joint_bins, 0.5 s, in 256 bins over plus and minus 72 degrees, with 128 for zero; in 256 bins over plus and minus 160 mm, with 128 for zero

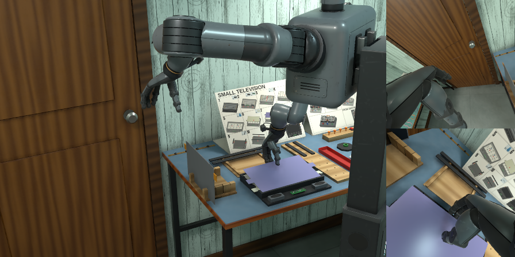R joints 50 62 -119 104 20 -40 131, 352 -258 68, -36 21 -91, 79 -45 -42, 36, tips 16 21 123, 26 74 124, 6 73 124, -13 41 65. L joints 84 86 -88 118 -116 54 -117, 529 199 437, 0 1 -100, -100 0 0, 96, tips 17 13 122, 29 -106 123, 6 -107 125, -18 -107 121. Torso joints 901. Base. Camera -432 1310 968, 56 -73 -39, -81 -59 -5

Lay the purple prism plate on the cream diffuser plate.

125 126 130 124 124 125 131 96 128 128 128 128 128 128 128 128 128 128 128 128 128 128 128 128 128 128 128 255 128 128 128 128 128 128 128 128 128 128 128 128 128 128 128 128
